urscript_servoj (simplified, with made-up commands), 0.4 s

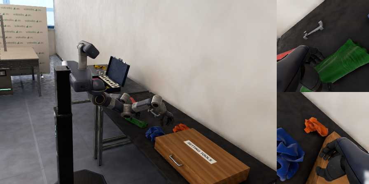R joints -5 60 52 87 -18 -102 -53, 554 -375 1013, 0 0 -100, 100 9 0, 26, tips 15 26 124, 21 67 125, 4 67 125, -12 67 122, -28 70 109. L joints 4 45 -67 91 4 -103 79, 486 -7 894, 0 0 -100, -95 -32 0, 65, tips 15 -7 124, 21 -86 125, 4 -87 125, -13 -87 121, -28 -90 109. Torso joints 598. Base. Camera -312 -1577 1799, 43 83 -35, 90 -43 8
right: servoj([-0.0844, 1.0454, 0.8993, 1.5230, -0.3124, -1.7739, -0.9249])
right: rq_move(186)
right: set_thumb([0.015, 0.026, 0.124])
right: set_index([0.021, 0.067, 0.125])
right: set_middle([0.004, 0.067, 0.125])
right: set_ring([-0.012, 0.067, 0.122])
right: set_little([-0.028, 0.070, 0.109])
left: servoj([0.0614, 0.7889, -1.1617, 1.5824, 0.0776, -1.7935, 1.3722])
left: rq_move(83)
left: set_thumb([0.015, -0.007, 0.124])
left: set_index([0.021, -0.086, 0.125])
left: set_middle([0.004, -0.087, 0.125])
left: set_ring([-0.013, -0.087, 0.121])
left: set_little([-0.028, -0.090, 0.109])
set_torso([0.598])
set_base([0.000, 0.000, 0.0000])

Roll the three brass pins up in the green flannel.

right: rq_move(187)
right: set_index([0.021, 0.068, 0.125])
right: set_ring([-0.013, 0.067, 0.121])
right: set_little([-0.027, 0.070, 0.109])
left: servoj([0.0763, 0.7374, -1.1906, 1.5468, 0.0361, -1.7268, 1.3879])
left: set_index([0.021, -0.087, 0.125])
set_base([0.000, 0.000, 0.0002])
